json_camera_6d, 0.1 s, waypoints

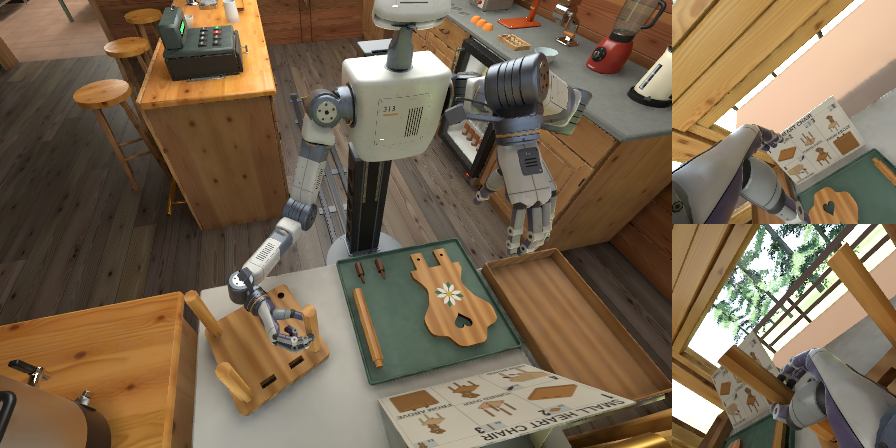R -65 258 775, 99 10 3, -5 75 -66, 26, tips 14 27 125, 24 69 125, 4 68 124, -10 40 66, -21 39 59. L 278 -2 548, 0 65 76, -23 -74 64, 96, tips 15 12 123, 21 -106 124, 4 -106 125, -13 -107 122, -28 -104 102. Base. Camera 916, -1 -65 -76
{"right": {"position": [-0.065, 0.258, 0.775], "rotation": [0.085, -0.656, -0.750, -0.054, 0.749, -0.660], "gripper": 0.026, "thumb": [0.014, 0.027, 0.125], "index": [0.024, 0.069, 0.125], "middle": [0.004, 0.068, 0.124], "ring": [-0.010, 0.040, 0.066], "little": [-0.021, 0.039, 0.059]}, "left": {"position": [0.278, -0.002, 0.548], "rotation": [-0.974, 0.174, -0.144, -0.226, -0.736, 0.638], "gripper": 0.096, "thumb": [0.015, 0.012, 0.123], "index": [0.021, -0.106, 0.124], "middle": [0.004, -0.106, 0.125], "ring": [-0.013, -0.107, 0.122], "little": [-0.028, -0.104, 0.102]}, "base": [0.000, 0.000, 0.000]}

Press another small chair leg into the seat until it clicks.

{"right": {"position": [-0.064, 0.261, 0.778], "rotation": [0.084, -0.656, -0.750, -0.054, 0.749, -0.661], "gripper": 0.012, "thumb": [0.013, 0.036, 0.123], "index": [0.023, 0.064, 0.124], "middle": [0.004, 0.063, 0.123], "ring": [-0.010, 0.040, 0.066], "little": [-0.021, 0.039, 0.060]}, "left": {"position": [0.278, -0.002, 0.548], "rotation": [-0.974, 0.173, -0.145, -0.226, -0.736, 0.638], "gripper": 0.096, "thumb": [0.015, 0.012, 0.123], "index": [0.021, -0.106, 0.124], "middle": [0.004, -0.106, 0.125], "ring": [-0.013, -0.107, 0.122], "little": [-0.028, -0.104, 0.102]}, "base": [-0.001, 0.000, 0.000]}
